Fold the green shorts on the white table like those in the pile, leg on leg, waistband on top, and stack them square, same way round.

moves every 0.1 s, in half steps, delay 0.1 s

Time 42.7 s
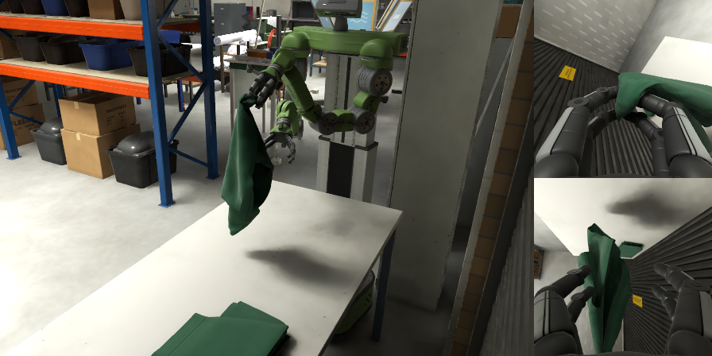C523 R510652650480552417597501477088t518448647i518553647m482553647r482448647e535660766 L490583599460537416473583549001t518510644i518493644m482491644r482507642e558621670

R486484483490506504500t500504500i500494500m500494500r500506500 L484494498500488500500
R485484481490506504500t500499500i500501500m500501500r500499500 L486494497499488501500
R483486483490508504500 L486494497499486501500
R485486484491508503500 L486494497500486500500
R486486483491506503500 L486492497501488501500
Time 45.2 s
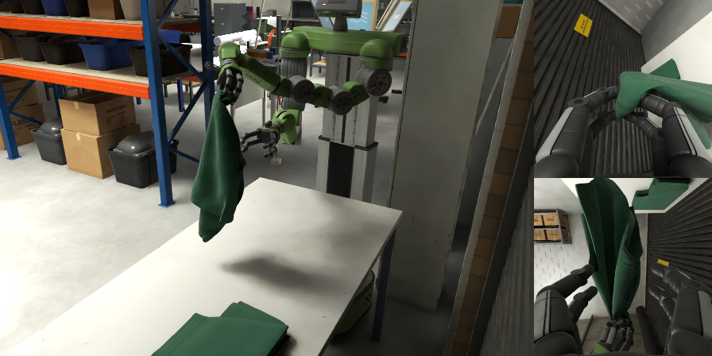C523 R490636629454517413588500453080t518452647i518548647m482548647r482452647e532663750 L471579593506537407453583530001t518510644i518493644m482491644r482506642e534589670

hold
hold
hold
hold
hold
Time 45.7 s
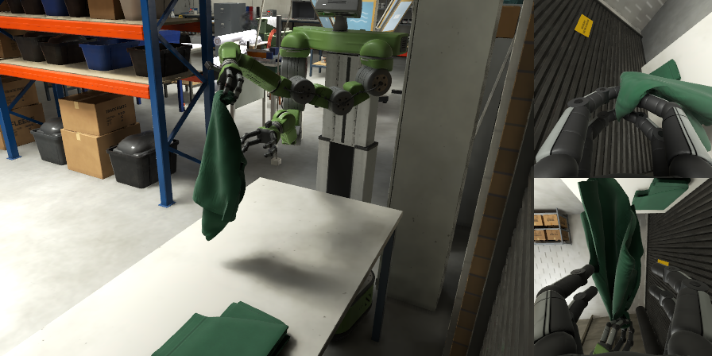C523 R490636629454517413588500453080t518452647i518548647m482548647r482452647e532663750 L471579593506537407453583530001t518510644i518493644m482491644r482506642e534590671

hold
hold
hold
hold
hold
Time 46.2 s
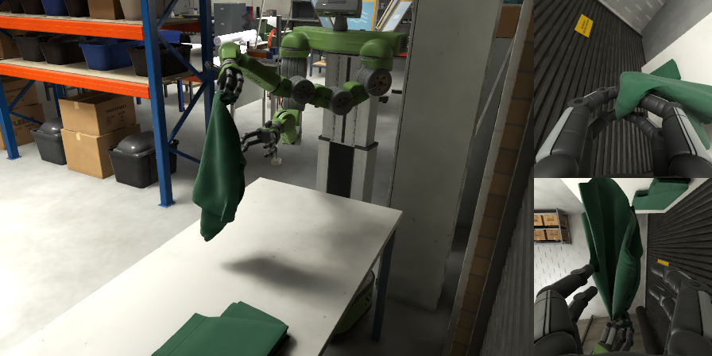C523 R490636629454517413588500453080t518452647i518548647m482548647r482452647e532663750 L471579593506537407453583530001t518510644i518493644m482491644r482506642e534590671

hold
hold
hold
hold
hold
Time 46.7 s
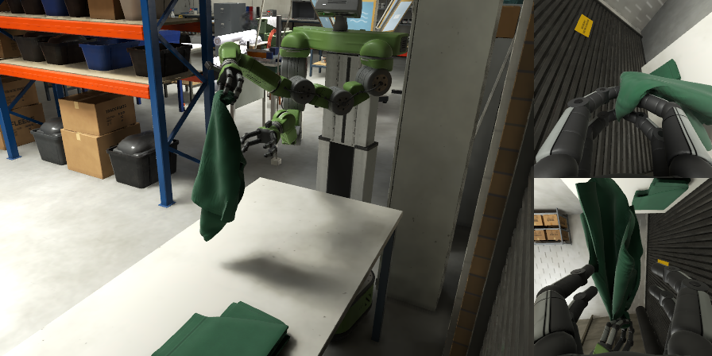C523 R490636629454517413588500453080t518452647i518548647m482548647r482452647e532663750 L471579593506537407453583530001t518510644i518493644m482491644r482506642e534590671

hold
hold
hold
hold
hold
